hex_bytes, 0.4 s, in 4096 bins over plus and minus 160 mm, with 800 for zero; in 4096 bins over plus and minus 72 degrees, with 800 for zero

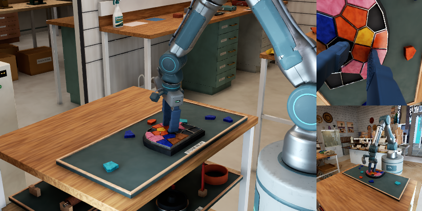R 30 579 1350, -7 98 19, -38 -20 90, 38. Base. Camera 1516, 0 35 93, 100 1 0

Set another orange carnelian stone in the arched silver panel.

7F382F79B7FC7FF80794E800800800
